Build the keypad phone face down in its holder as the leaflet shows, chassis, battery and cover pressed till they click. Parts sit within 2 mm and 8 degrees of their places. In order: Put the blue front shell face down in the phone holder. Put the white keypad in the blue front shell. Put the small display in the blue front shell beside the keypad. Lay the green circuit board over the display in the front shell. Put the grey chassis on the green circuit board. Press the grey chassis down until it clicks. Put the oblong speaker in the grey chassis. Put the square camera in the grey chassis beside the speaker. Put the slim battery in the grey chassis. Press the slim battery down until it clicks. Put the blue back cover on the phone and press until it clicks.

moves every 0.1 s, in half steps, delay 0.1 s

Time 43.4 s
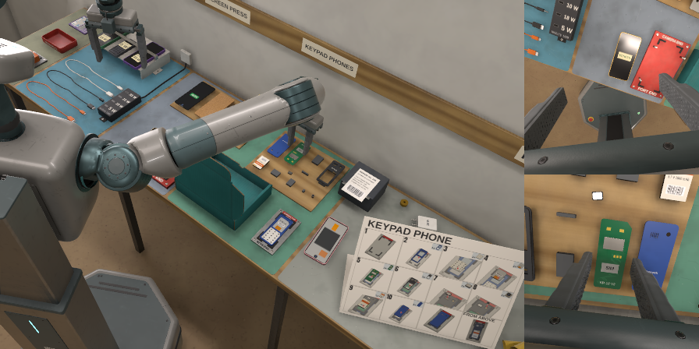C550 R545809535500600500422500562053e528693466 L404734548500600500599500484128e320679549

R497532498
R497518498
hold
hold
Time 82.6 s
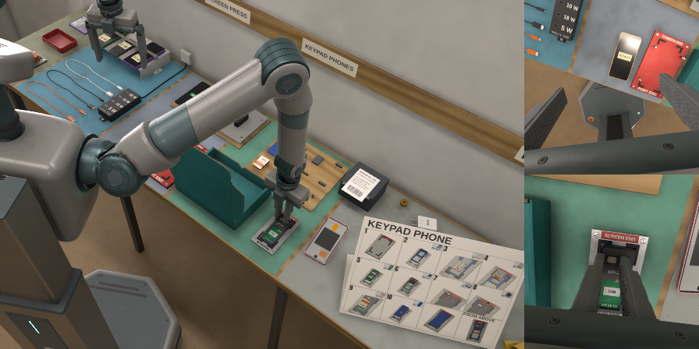C550 R530810464500600500579500438021e516660455 L404734548500600500599500484128e320679549

hold
hold
hold
hold
R502486501500500500495
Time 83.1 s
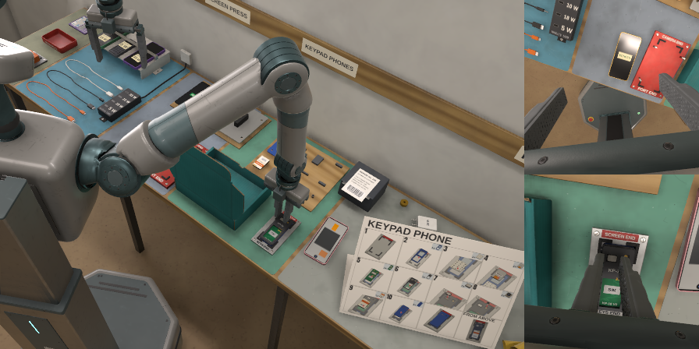C550 R530810464500600500579500438021e516659455 L404734548500600500599500484128e320679549

R509474508
R528462528
R547460546
R565468563
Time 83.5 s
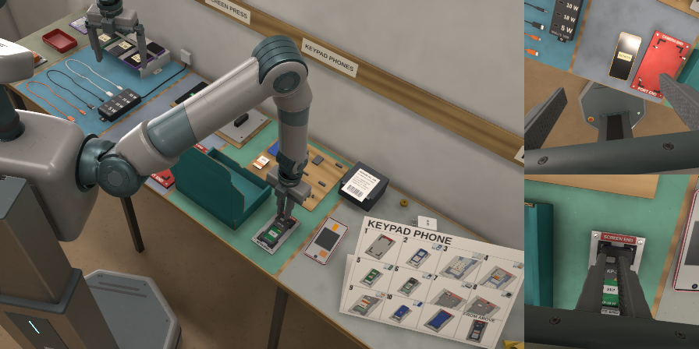C550 R532807465500600500579500438016e515657454 L404734548500600500599500484128e320679549

R574480571
R577494575
R577502575
R571512569
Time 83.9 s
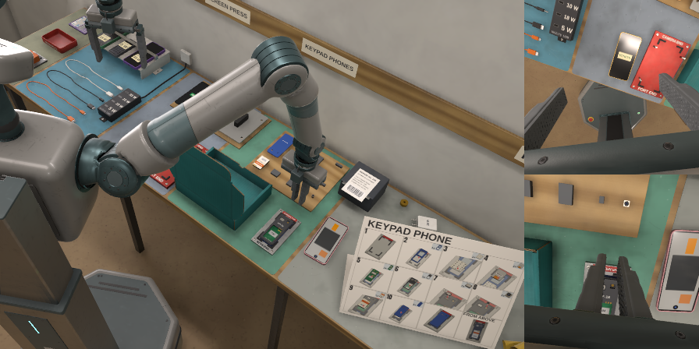C550 R544803477499600499579500438016e516658454 L404734548500600500599500484128e320679549

R559520557
R541524537
R523524520
R509514508
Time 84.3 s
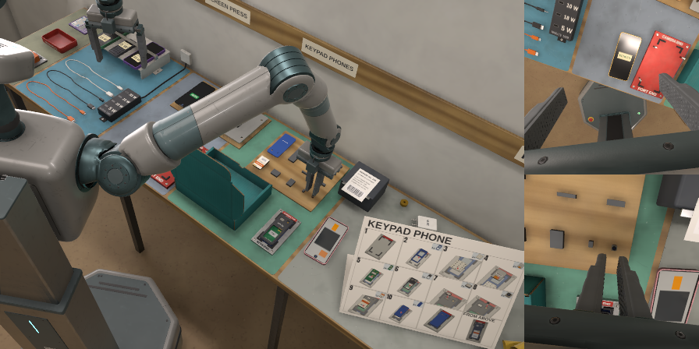C550 R555806488499600499579500438016e520667458 L404734548500600500599500484128e320679549

hold
R498498499501502498500
hold
hold
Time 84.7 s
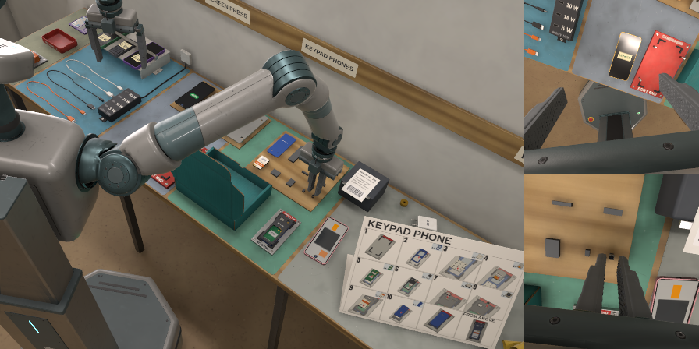C550 R556808489500600500578500438016e521669459 L404734548500600500599500484128e320679549

R498512499
R498526499500498500500
R498534499
R498528499
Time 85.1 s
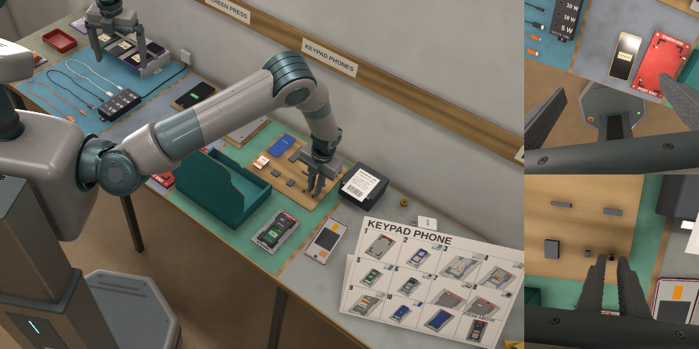C550 R556810489500600500578500438016e521671459 L404734548500600500599500484128e320679549

R497516498
R497506498
hold
hold
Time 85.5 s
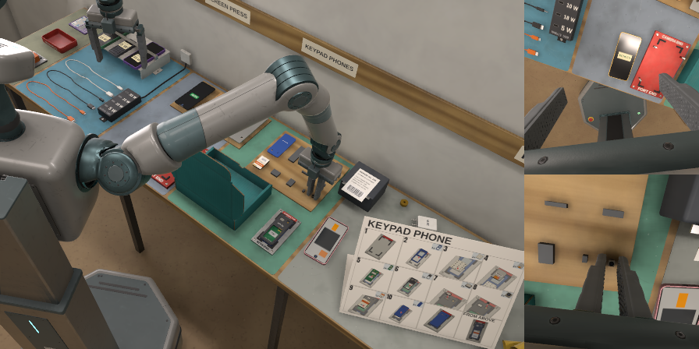C550 R556815489500600499579500438016e523674460 L404734548500600500599501484128e320679549

hold
R498498499503500499492
hold
hold
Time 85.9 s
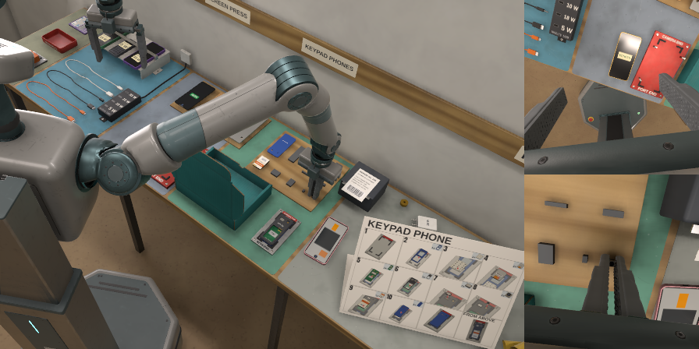C550 R556815489500600500579500438008e523674460 L404734548500600500599500484128e320679549

hold
R496486495
R490472490
R476454470
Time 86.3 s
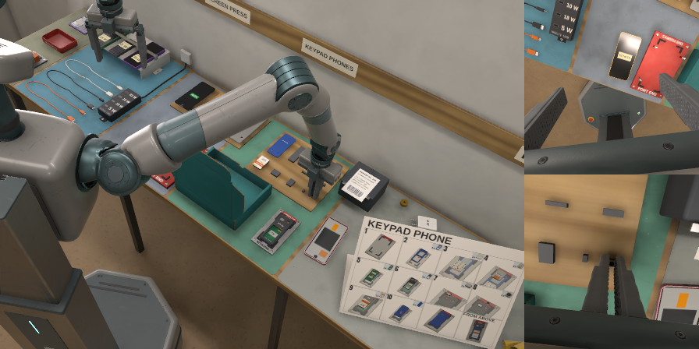C550 R556814489500600501579500438008e523674459 L404734548500600500599500484128e320679549

R459446451
R443454430
R434468418
R429488411497498501500
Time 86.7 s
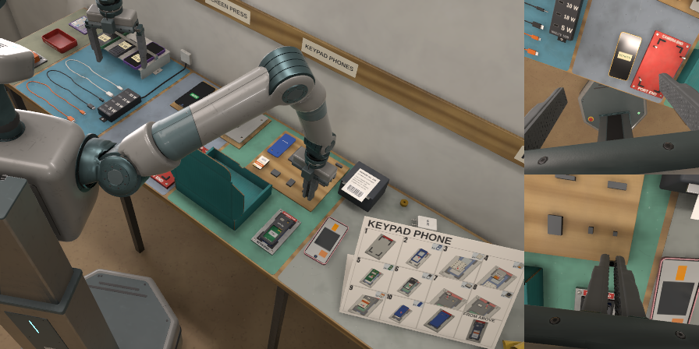C550 R549806481500600501579500438008e519664455 L404734548500600500599500484128e320679549

R429502411
R435518421
R446528434
R463532456
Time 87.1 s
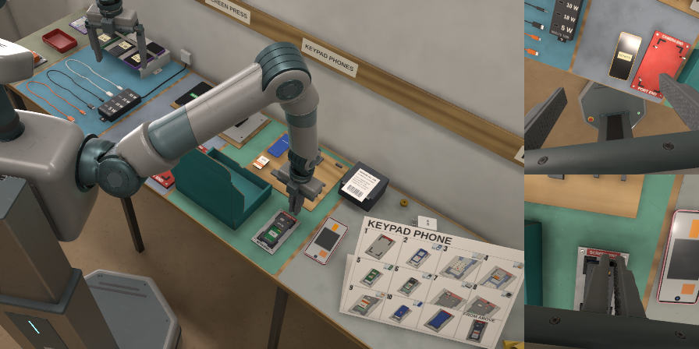C550 R538807466500600500579500439008e517658450 L404734548500600500599500484128e320679549

R480528475
R490518490
hold
R497500498
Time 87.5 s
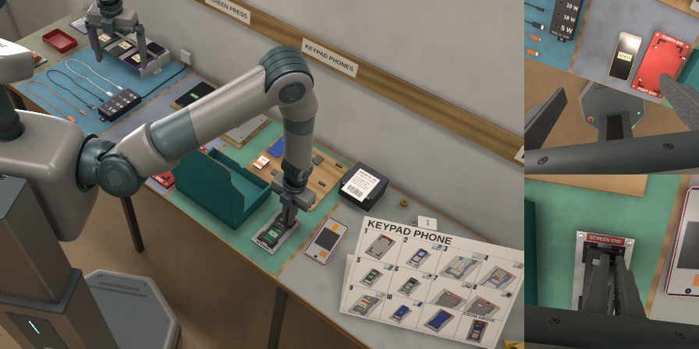C550 R535812462500600500579500439008e518661451 L404734548499600500599501484128e320679549

hold
hold
R498500499
R498504499
R498504499
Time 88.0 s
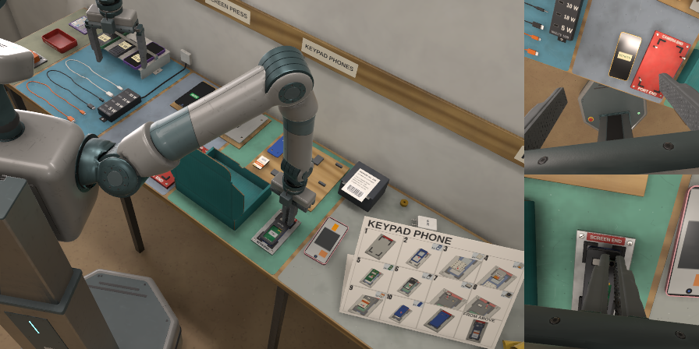C550 R535812462500600500579500439008e518662451 L404734548500600500599500484128e320679549

R498504499
hold
hold
R498498499500500500507
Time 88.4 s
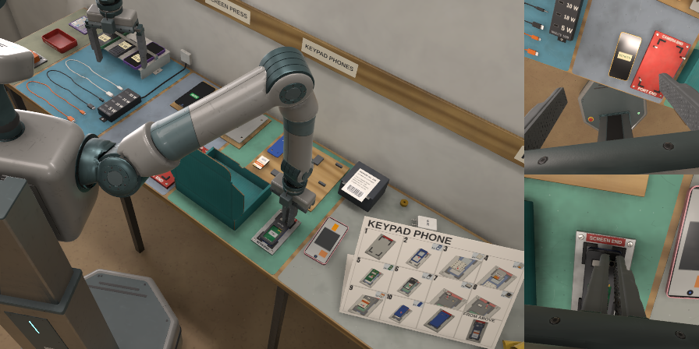C550 R535813462500600500579500439008e519662452 L404734548500600500599500484128e320679549

hold
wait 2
R497496498
R497486498
R498476496
